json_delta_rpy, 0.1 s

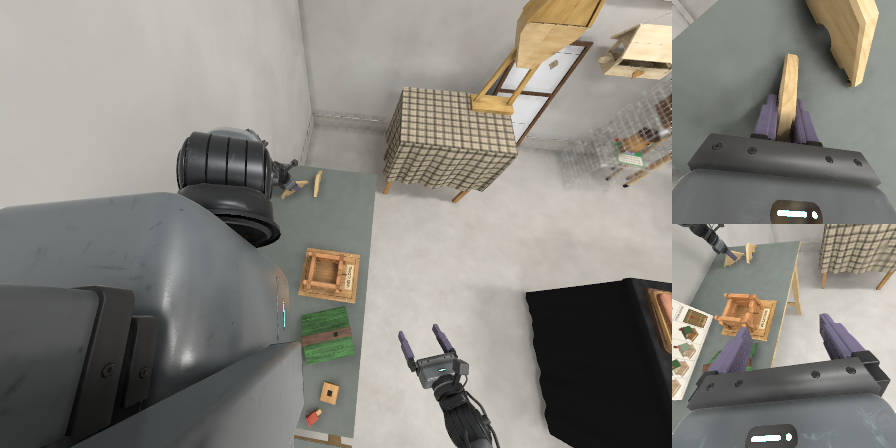R 396 -29 334, -8 81 -58, 100 6 -5, 94. L 28 684 29, 30 17 -94, 50 -87 0, 21. Base. Camera 166 56 1043, 4 36 -93, 99 -11 0

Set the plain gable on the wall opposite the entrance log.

{"left": {"position": {"x": -0.1, "y": -2.6, "z": 5.6}, "rotation": {"roll": 0.0, "pitch": 0.0, "yaw": 0.2}, "grip": 0.00}}
